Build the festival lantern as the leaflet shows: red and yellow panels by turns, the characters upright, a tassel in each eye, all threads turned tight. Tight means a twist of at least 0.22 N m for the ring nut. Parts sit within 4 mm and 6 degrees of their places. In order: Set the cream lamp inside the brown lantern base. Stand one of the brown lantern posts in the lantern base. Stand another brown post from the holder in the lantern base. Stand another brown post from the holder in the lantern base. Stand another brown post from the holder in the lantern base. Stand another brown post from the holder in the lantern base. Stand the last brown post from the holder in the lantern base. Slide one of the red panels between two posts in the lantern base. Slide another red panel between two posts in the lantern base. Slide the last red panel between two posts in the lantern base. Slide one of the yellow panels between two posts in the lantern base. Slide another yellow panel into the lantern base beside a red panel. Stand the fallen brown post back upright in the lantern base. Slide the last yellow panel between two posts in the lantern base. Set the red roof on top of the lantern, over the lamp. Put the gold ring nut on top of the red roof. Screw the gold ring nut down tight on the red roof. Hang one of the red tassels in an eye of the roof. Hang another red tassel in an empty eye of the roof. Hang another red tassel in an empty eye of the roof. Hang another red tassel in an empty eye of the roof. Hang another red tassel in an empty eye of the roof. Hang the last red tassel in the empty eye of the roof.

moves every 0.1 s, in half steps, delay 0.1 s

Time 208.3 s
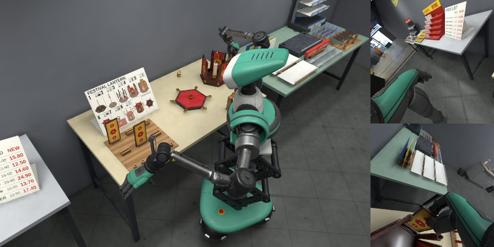C544 R595783730493600500595506530001t517536624i523554625m507552625r490543556l478542551e623715654 L461750412500600500594500533096t515512623i521394624m504394625r487393622l472396602e562736410

hold
hold
hold
hold
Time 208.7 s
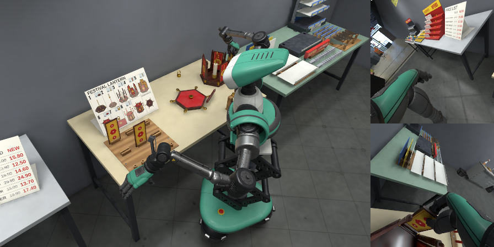C544 R595783730493600500595506530001t516536624i523554625m507552625r490543556l478542551e623715654 L461750412500600500594500533096t515512623i521394624m504394625r487393622l472396602e562736410

hold
hold
hold
hold
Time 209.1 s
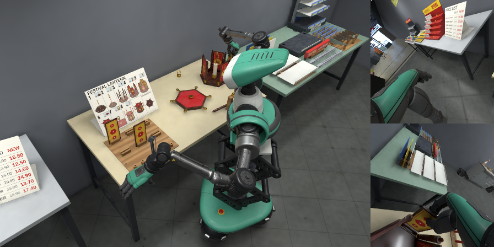C544 R595783730493600500595506530001t516536624i523554625m507552625r490543556l478542551e623715654 L461750412500600500594500533096t515512623i521394624m504394625r487393622l472396602e562736410

hold
Rt497511496i500496498
hold
hold
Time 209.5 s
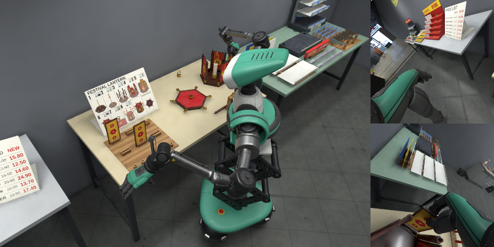C544 R595783730493600500595506530001t516536624i523554625m507552625r490543556l478542551e623715654 L461750412500600500594500533096t515512623i521394624m504394625r487393622l472396602e562736410

hold
hold
hold
R495502491504500501500
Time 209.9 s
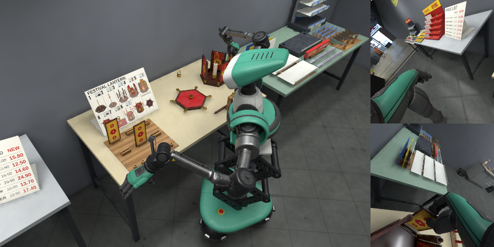C544 R595783730493600500595506530001t516536624i524553625m507552625r490543556l478542551e623715654 L461750412500600500594500533096t515512623i521394624m504394625r487393622l472396602e562736410

R486506482509498502500
R484506485507498501500
R488506493
R493508499
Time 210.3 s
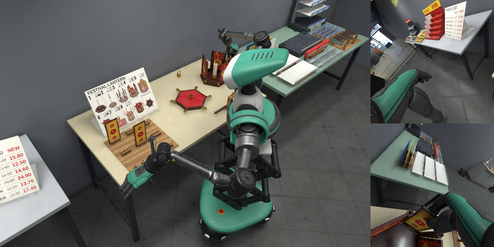C544 R593784728493600504595505531001t516536624i524553625m507552625r490543556l478542551e624714653 L461750412500600500594500533096t515512623i521394624m504394625r487393622l472396602e562736410

R497510500
R500510500
R500508500
R500504500
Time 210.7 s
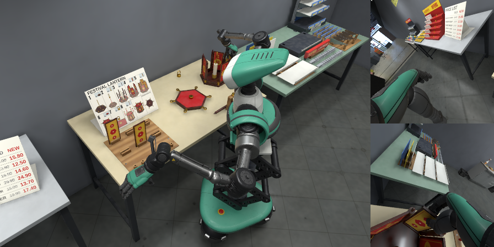C544 R592786728493600504595505531001t515536624i524553624m507552625r490543556l478542551e624714653 L461750413500600500594500533096t515512623i521394624m504394625r487393622l472396602e562736410

hold
hold
R499498502500502500500
R500496500
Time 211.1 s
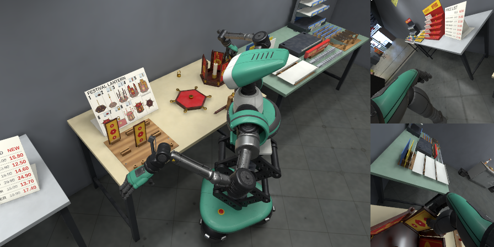C544 R592786727493600504595505531001t515536624i524553624m507552625r490543556l478542551e624714653 L461750412500600500594500533096t515512623i521394624m504394625r487393622l472396602e562736410

R500496497500502500500
R501496496
R501498496498500499500
R501502498
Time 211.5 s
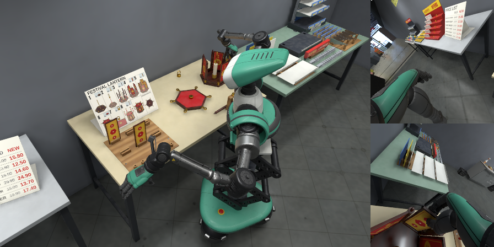C544 R592786727493600504595505529001t515536624i524553624m507552625r490543556l478542551e624714653 L461750413500600500594500533096t515512623i521394624m504394625r487393622l472396602e562736410

R499504502498500499500
R495506506497500498500
R491506508497500495500
R488506509496500492500
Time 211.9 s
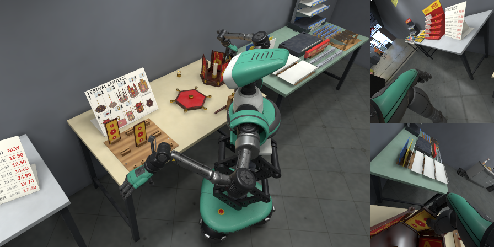C544 R592787727494600503595505529001t515536624i524553624m507552625r490543556l478542551e622715654 L461750412500600500594500533096t515512623i521394624m504394625r487393622l472396602e562736410

R485504503500500490500
R484504500503500490500
hold
hold
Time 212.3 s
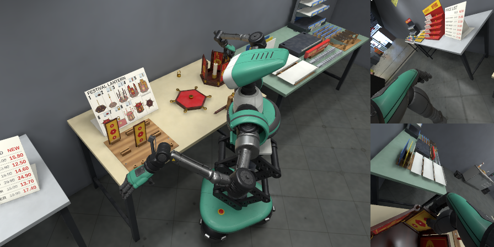C544 R589788728501600502596499529002t515536624i524554624m507552625r490543556l478542551e618717657 L461750413500600500594500533096t515512623i521394624m504394625r487393622l472396602e562736410

hold
R500506500i499497499m499493496
R500512500
R500512500
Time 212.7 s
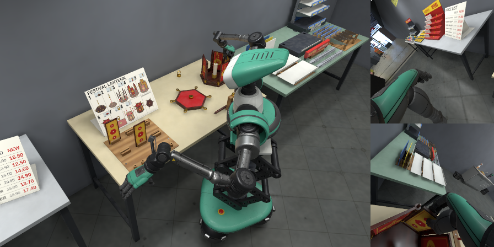C544 R589789728502600502596498529002t515536624i524554625m506552625r490543556l478542551e618717657 L461750412500600500594500533096t515512623i521394624m504394625r487393622l472396602e562736410

R500508500t499509497i499497499m500495497
Rt500503499i500499499m500498499
Rt500499500i500501500m500501500
Rt500499500
Rt500498500i500502500m500502500
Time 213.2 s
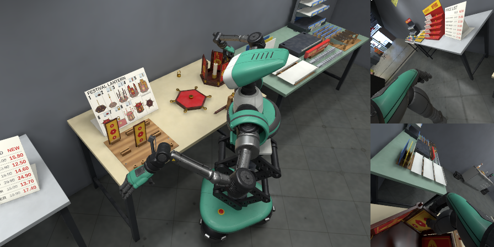C544 R589790728502600502596498529003t515535624i524554624m507553625r490543556l478542551e617718657 L461750412500600500594500533096t515512623i521394624m504394625r487393622l472396602e562736410

Rt500498500i500503500m500502500
Rt500495500i500506500m500507500r500499501l500499501
Rt500495500i500508501m500510500r500500503
Rr500499504l501498505
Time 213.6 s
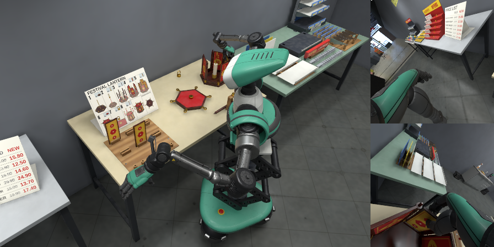C544 R589790728502600502596498529010t515532624i524558625m507557625r490543556l478541551e617718657 L461750412500600500594500533096t515512623i521394624m504394625r487393622l472396602e562736410

Rr500499503l501499504
Rr500497504
Ri500501500r500498504l500500502
Rr500498503
